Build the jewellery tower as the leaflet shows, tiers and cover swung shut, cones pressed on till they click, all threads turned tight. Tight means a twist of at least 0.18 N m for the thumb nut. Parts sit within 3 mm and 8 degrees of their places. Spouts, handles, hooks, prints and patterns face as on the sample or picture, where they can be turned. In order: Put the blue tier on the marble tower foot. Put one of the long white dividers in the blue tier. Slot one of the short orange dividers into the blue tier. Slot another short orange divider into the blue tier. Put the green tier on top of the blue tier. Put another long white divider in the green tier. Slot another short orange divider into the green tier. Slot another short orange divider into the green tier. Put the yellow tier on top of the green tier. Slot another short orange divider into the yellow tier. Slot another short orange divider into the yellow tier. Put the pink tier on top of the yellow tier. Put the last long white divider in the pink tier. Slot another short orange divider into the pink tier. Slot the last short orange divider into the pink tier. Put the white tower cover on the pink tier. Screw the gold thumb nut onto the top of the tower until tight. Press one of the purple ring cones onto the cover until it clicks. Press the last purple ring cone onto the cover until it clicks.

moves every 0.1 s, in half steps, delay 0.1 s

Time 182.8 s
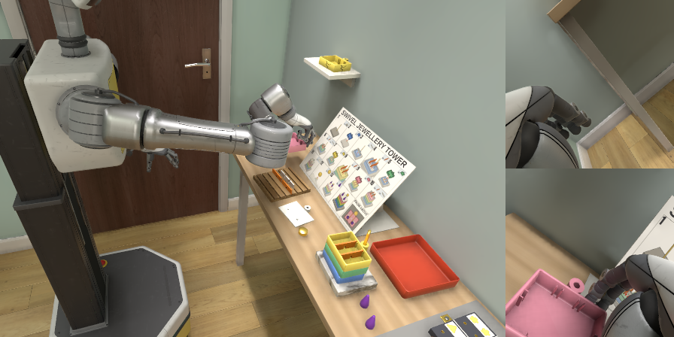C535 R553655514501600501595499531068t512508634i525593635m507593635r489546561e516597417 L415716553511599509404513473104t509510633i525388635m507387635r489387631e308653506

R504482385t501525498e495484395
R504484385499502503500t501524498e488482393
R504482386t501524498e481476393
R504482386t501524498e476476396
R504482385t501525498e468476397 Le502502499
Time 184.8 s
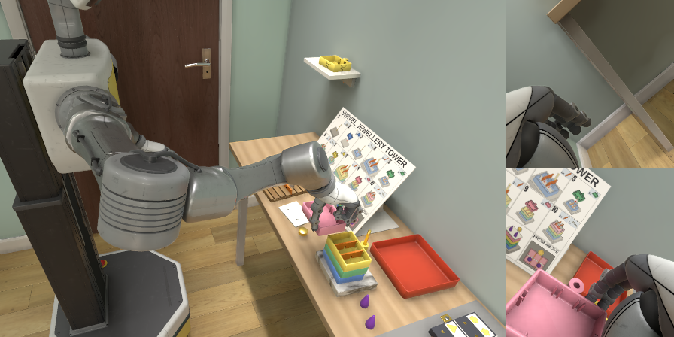C535 R557637394500600502596500527068t512508634i525593635m507593635r489547560e468565330 L415716553511599509404513473104t509510633i525388635m507387635r489387631e308653506

R499488444t501524498
R499492470t501524498
R499494487t501525498
Rt501525498i499489500
Rt501524498
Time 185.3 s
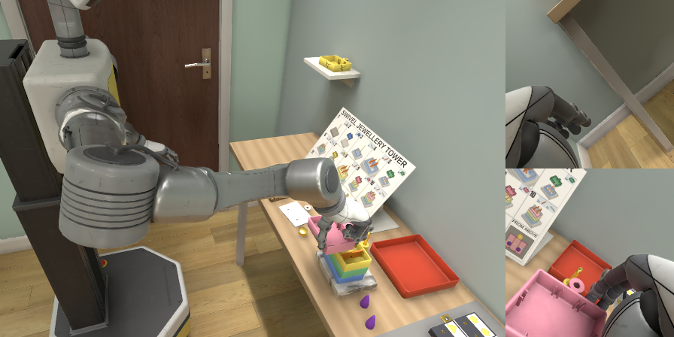C535 R558635380500600502596500526068t512508634i525593635m507593635r489547560e461561327 L415716553511599509404513473104t509510633i525388635m507387635r489387631e308654507

Rt501524498
Rt501524497
Rt501524497
Rt501524497
R497496503t501524498
R496496506t501524498
Rt501524498
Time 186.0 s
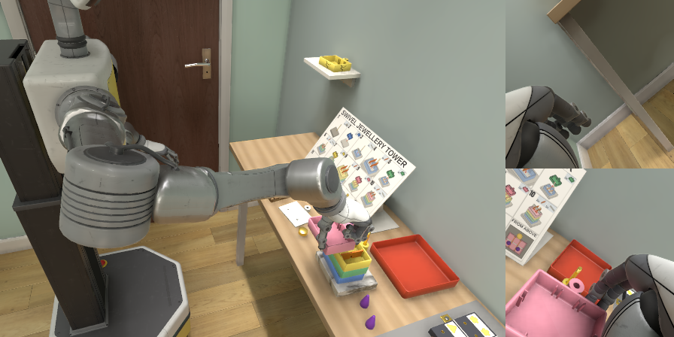C535 R558635380500600501596500526068t512508634i525593635m507593635r489547560e461561327 L415716553511599509404513473104t509510633i525388635m507387635r489387631e308654506

Rt501524498
Rt501524498
Rt501524498
R501496502t501524498
R516496509t501524498
R536496514500502500500t501524498
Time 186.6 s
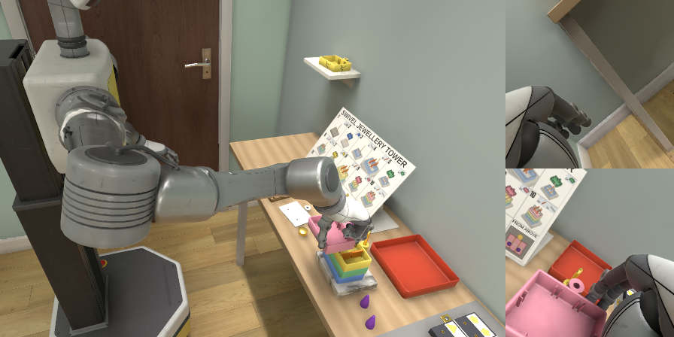C535 R559635381500600501596500526068t512508634i525593635m507593635r489547560e461561327 L415716553511599509404513473104t509510633i525388635m507387635r489387631e308654506

R552496516t501524498
R559498518503502501500t501524498
R552500518502502499500t501524498m500489499
R541504516t500524498
R521510509499502498500t500524498e520508512
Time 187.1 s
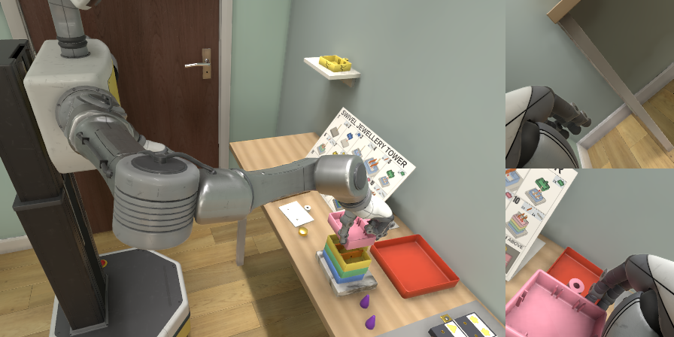C535 R572636385499600503597500525069t512508634i525593635m507593635r489547560e472567332 L415716553511599509404513473104t509510633i525388635m507387635r489387631e308654506

R505516502t500524497
R498522501t500524497
R496532500t500524497
R496540501t500524497
R496546501t500524497
